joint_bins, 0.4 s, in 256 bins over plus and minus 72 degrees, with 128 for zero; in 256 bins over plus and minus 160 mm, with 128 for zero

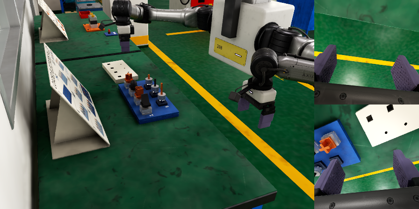R joints 80 61 -65 115 93 -106 71, 456 -319 186, 0 1 -100, -31 -95 -1, 84. L joints 98 89 -91 136 96 -95 40, 321 389 150, 0 0 -100, -14 -99 0, 94. Torso joints 269. Base. Camera 951 906 630, -42 -76 -51, -88 48 0

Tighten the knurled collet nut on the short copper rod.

128 131 129 124 127 127 106 255 128 128 128 128 128 128 128 255 128 128 128 128
